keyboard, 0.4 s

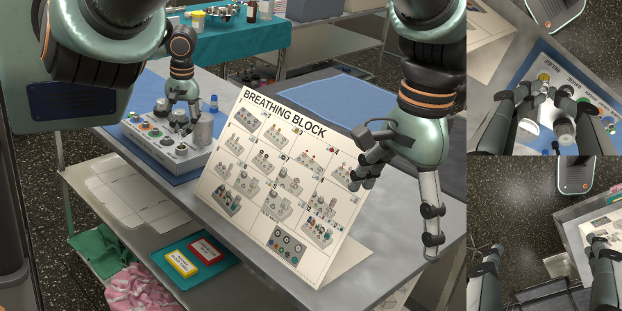R 227 374 511, 0 100 0, -35 0 94, 126, tips 0 -75 146, 12 74 147, -12 74 147. L -101 612 1164, 0 100 0, -96 0 27, 3, tips 0 13 146, 12 -10 148, -12 -4 145. Base. Camera 736, 3 51 86, 100 -6 0

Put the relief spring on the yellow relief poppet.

L> f1 x3
